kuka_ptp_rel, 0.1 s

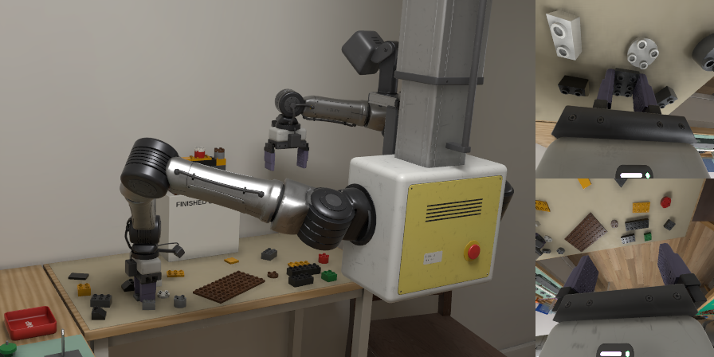R joints 109 8 -90 78 -72 96 -109, 528 37 311, 0 0 -100, 0 -100 0, 94. L joints -60 124 22 97 105 -47 -65, 478 467 12, 0 0 -100, -100 -1 0, 31. Torso joints 421. Base. Camera -1066 1010 734, 84 -48 -24, -49 -87 5

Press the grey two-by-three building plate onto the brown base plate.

L: PTP_REL {A1 2.11, A2 -0.51, A3 -0.37, A4 0.90, A5 0.08, A6 -1.44, A7 0.05}
L: GRIP(1.3)
